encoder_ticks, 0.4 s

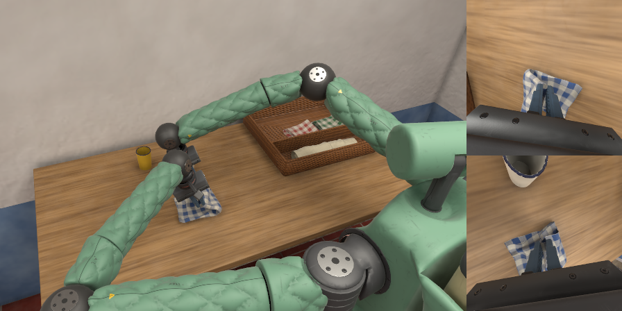R joints 111 -13 -118 72 -58 88 84, 719 289 84, -10 -33 -94, -17 -92 34, 10. L joints 90 74 -90 126 102 -74 40, 601 318 82, 0 -34 -94, 16 93 -34, 8. Torso joints 538. Base. Camera -225 696 1019, 67 -40 -63, -49 -87 4
3310,1900,703,2862,1384,3045,3005,10,3070,2892,1022,3481,3208,1206,2509,8,538,0,0,2048

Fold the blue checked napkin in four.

3281,1851,700,2790,1374,3095,3002,5,3048,2927,1021,3456,3243,1235,2430,5,537,0,0,2048
